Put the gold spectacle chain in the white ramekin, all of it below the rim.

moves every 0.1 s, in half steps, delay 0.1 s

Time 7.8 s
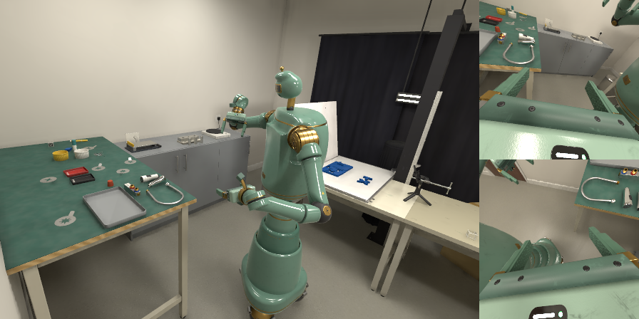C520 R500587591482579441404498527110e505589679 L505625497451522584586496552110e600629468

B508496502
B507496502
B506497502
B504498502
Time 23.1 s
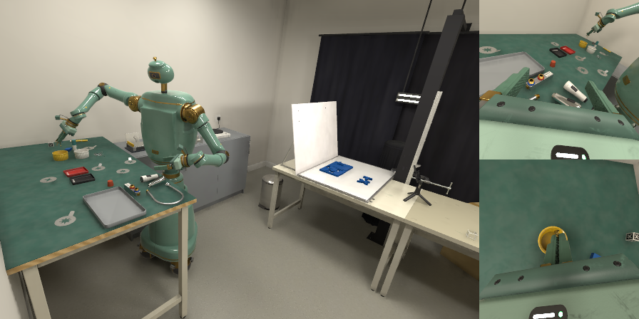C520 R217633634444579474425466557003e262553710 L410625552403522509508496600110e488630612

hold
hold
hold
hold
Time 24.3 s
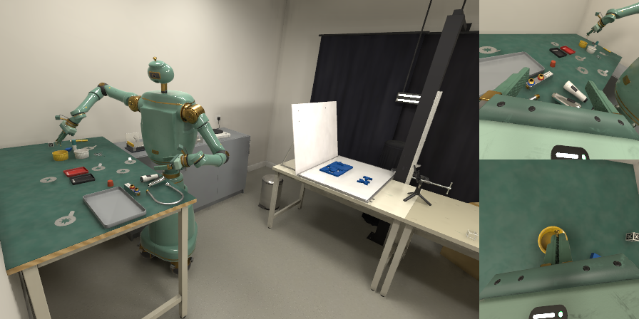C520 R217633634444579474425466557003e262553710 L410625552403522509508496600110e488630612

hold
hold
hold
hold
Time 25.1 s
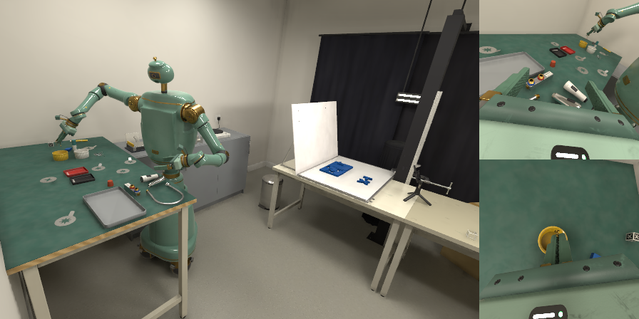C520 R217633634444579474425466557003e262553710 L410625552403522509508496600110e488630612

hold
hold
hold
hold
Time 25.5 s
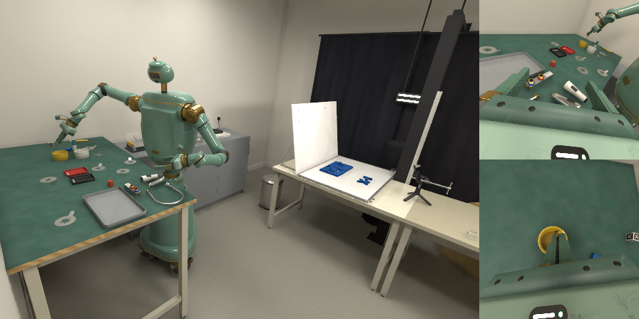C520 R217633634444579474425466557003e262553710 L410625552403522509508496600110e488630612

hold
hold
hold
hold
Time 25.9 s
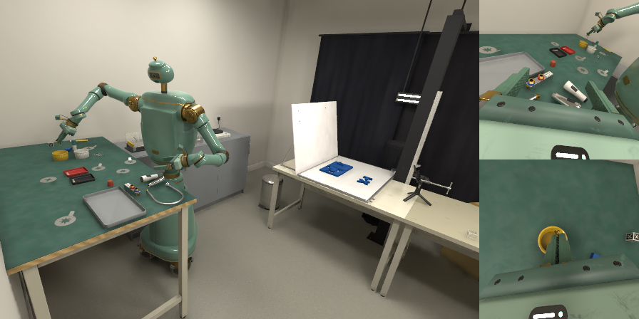C520 R217633634444579474425466557003e262553710 L410625552403522509508496600110e488630612

hold
hold
hold
hold
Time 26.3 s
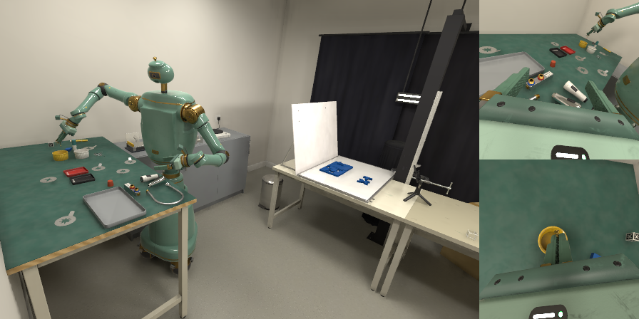C520 R217633634444579474425466557003e262553710 L410625552403522509508496600110e488630612

hold
hold
hold
hold
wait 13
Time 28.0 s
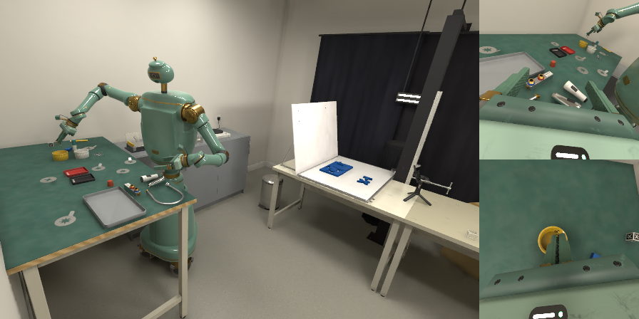C520 R217633634444579474425466557003e262553710 L410625552403522509508496600110e488630612

hold
hold
hold
hold
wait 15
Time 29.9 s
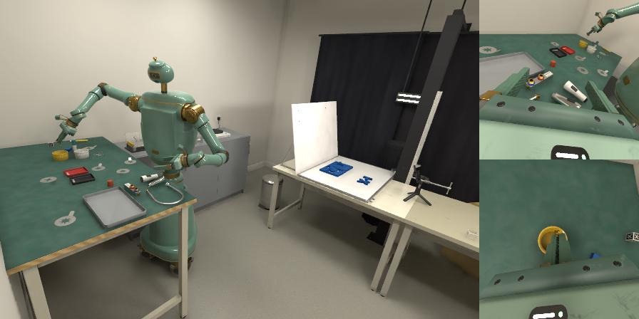C520 R217633634444579474425466557003e262553710 L410625552403522509508496600110e488630612

hold
hold
hold
hold
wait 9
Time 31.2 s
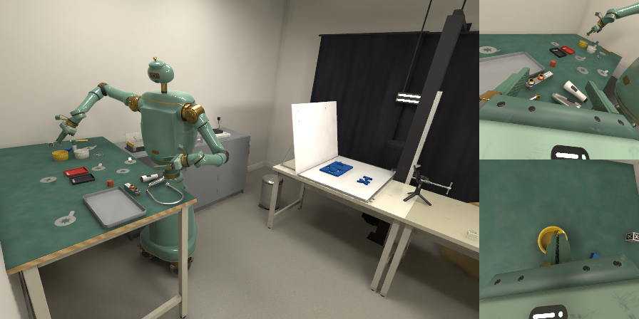C520 R217633634444579474425466557003e262553710 L410625552403522509508496600110e488630612

hold
hold
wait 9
R507500505499500496500
R518498512501500492500
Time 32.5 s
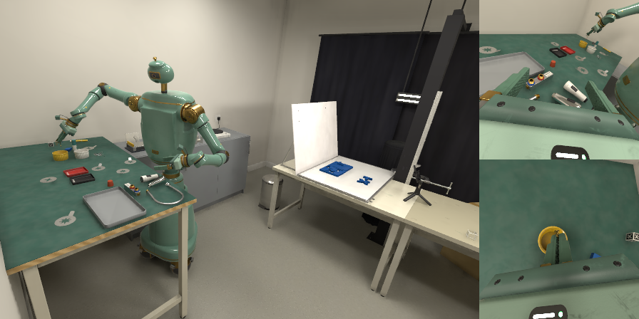C520 R218633634445579474425467557003e262553710 L410625552403522509508496600110e488630612

R536498523502498488500
R549500535502498484500
R561504544501500482500
R567512547501498482500
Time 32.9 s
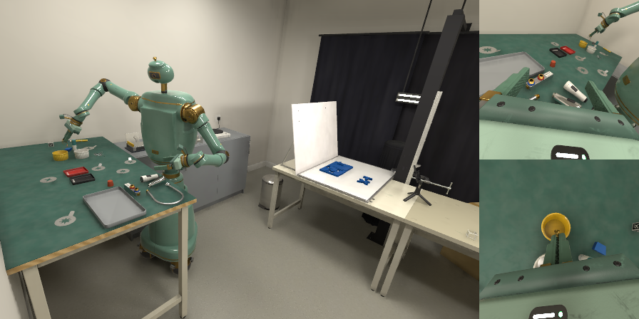C520 R226633640453584474422474556003e265545711 L410625552403522509508496600110e488630612

R565528543502498484500
R554546539502500488500
R538564527503500492500
R522572515
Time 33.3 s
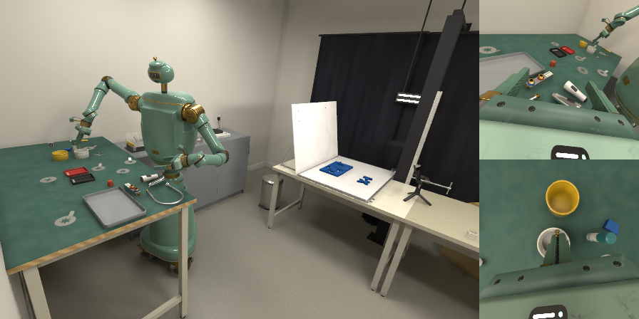C520 R239641649462589475419481556003e268541715 L410625552403522509508496600110e488630612

R511570509500500498500
R505562503
R502544502
R500528500
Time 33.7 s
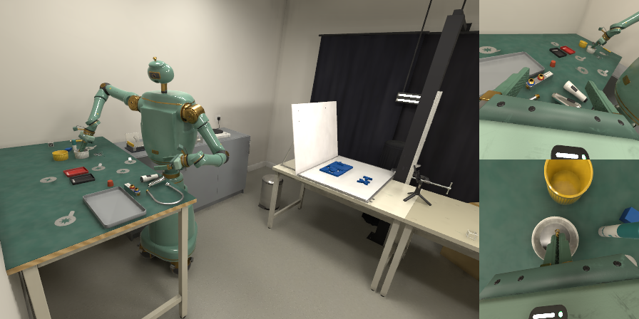C520 R241655651464590475419483555003e264553715 L410625552403522509508496600110e488630612

R500512500
hold
hold
hold
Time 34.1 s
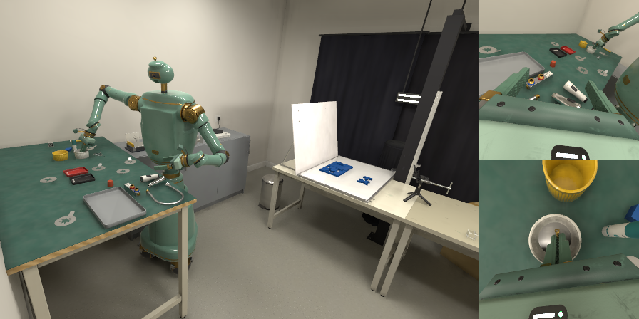C520 R241658651464590475419482555003e263556714 L410625552403522509508496600110e488630612

hold
hold
hold
hold
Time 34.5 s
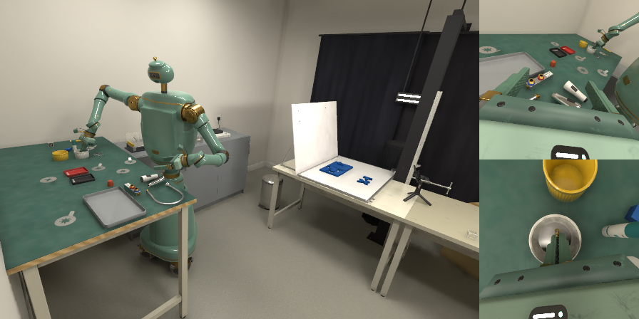C520 R241658651464590475419482555003e263556714 L410625552403522509508496600110e488630612

hold
hold
hold
hold
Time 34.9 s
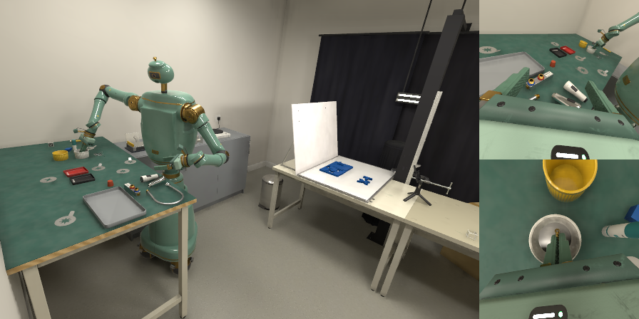C520 R241658651464590475419482555003e263556714 L410625552403522509508496600110e488630612

hold
hold
hold
hold
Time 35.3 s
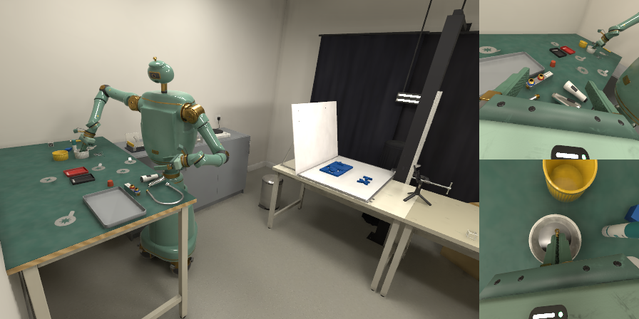C520 R241658651464590475419482555003e263556714 L410625552403522509508496600110e488630612

hold
hold
hold
R500500500500500500514
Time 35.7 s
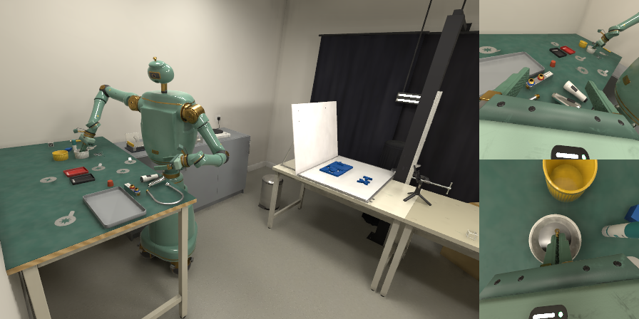C520 R241658651464590475419482555003e263556714 L410625552403522509508496600110e488630612

hold
hold
hold
hold
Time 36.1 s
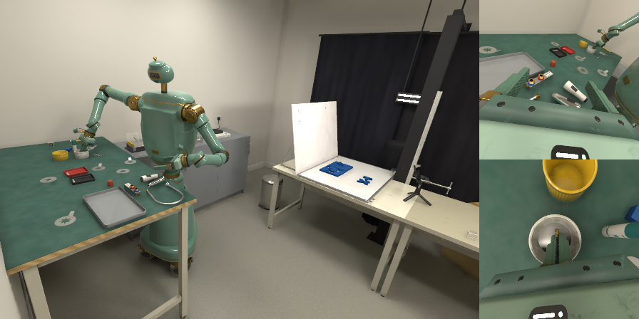C520 R241658651463590475419482555003e263556714 L410625552403522509508496600110e488630612

hold
hold
hold
R502498500
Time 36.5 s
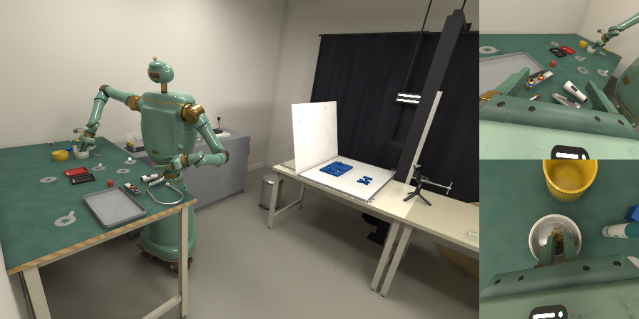C520 R241658651464590475419482555017e263556714 L410625552403522509508496600110e488630612

R505480503
R507458507500500500511
R511436507498500502500
R511420507495500507523e527422508
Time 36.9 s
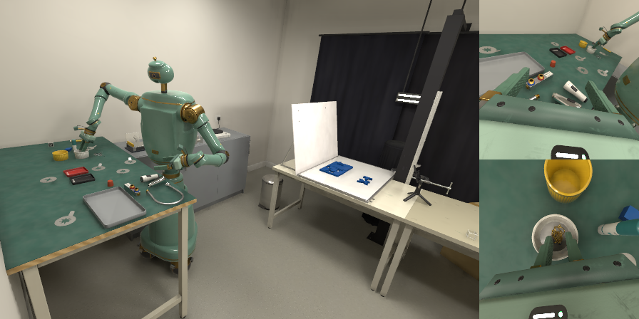C520 R242652651463589475419482555028e265552715 L410625552403522509508496600110e488630612

R509414507491500511500
R505414505490498514512
R503426504490498514500
R502440502491500511500
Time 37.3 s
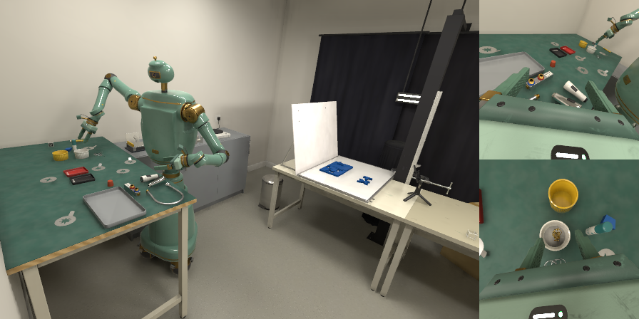C520 R243633653456584469420479556060e272536718 L410625552403522509508496600110e488629612

R502466502
R500488500498500502500
hold
R500500500
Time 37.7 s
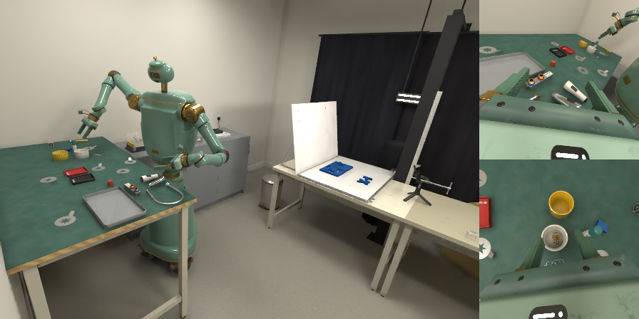C520 R244627653452581466421477557060e278531722 L410625552403522509508496600110e488629612

hold
hold
hold
hold
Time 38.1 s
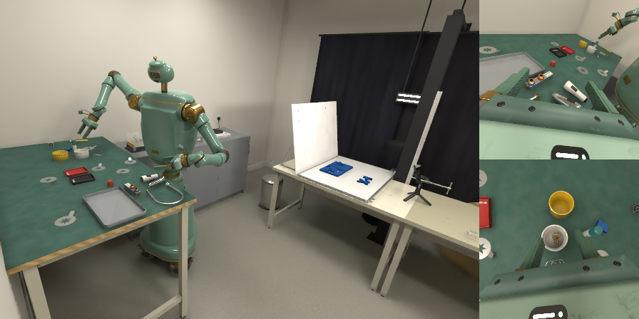C520 R244627653452581466421477557060e278531722 L410625552403522509508496600110e488629612

hold
hold
hold
hold
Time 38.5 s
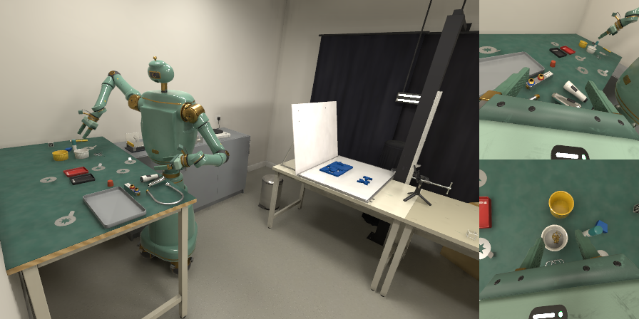C520 R244627653452581466421477557060e278531722 L410625552403522509508496600110e488629612

done
